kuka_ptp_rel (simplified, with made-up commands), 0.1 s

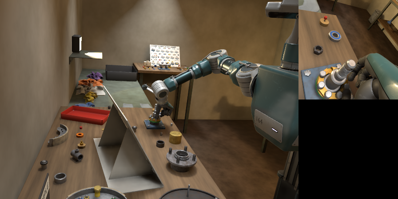R joints 59 98 -88 99 60 -85 148, 278 -625 51, 12 -9 -99, -70 -72 -2, 8, tips 18 30 106, 18 63 108, 7 44 69, -10 41 60, -22 40 55. Torso joints 737. Base. Camera 599 636 555, -19 -94 -29, -98 17 8

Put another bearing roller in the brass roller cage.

PTP_REL {A1 0.20, A2 0.53, A3 0.48, A4 0.59, A5 0.13, A6 -0.61, A7 -0.29}
GRIP(7.9)
SET_middle({middle_x 0.0, middle_y -0.7, middle_z 1.0})
SET_little({little_x 0.1, little_y 0.6, little_z 0.9})
